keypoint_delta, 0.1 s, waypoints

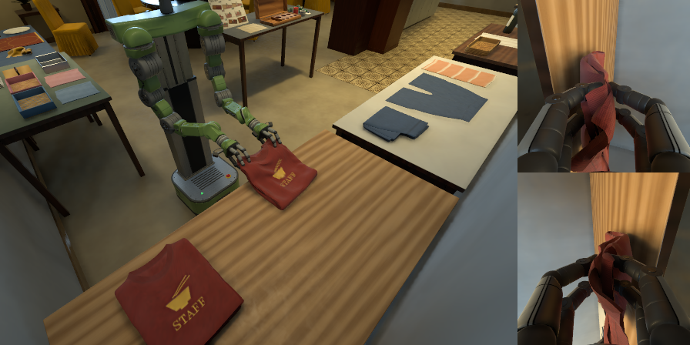R -76 791 838, 67 26 -70, -18 97 19, 2, tips 19 -10 144, 18 9 144, -18 10 144, -18 -8 143. L 76 799 977, 67 26 -70, 18 -97 -18, 1, tips 19 10 144, 18 -7 143, -18 -10 144, -18 10 144. Base. Camera 1694, -1 71 70, 100 2 0

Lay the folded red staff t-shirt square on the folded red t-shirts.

R511473487500501500502492498t500526485i500464475m500463475r500536475 L514466487497521504497512503t499475485i500535475m500539473r500461473 B501500500
